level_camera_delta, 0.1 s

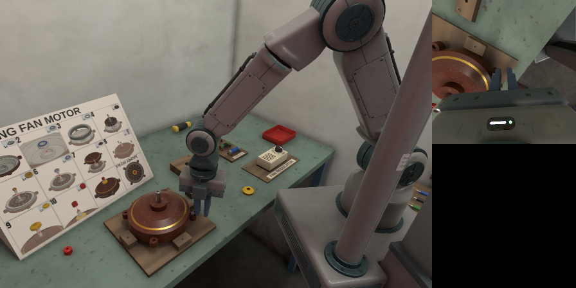R -11 527 544, 0 100 0, 98 0 -19, 12. Camera 590, 3 51 86, 100 -5 0

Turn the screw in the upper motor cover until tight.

R498500502500500500500
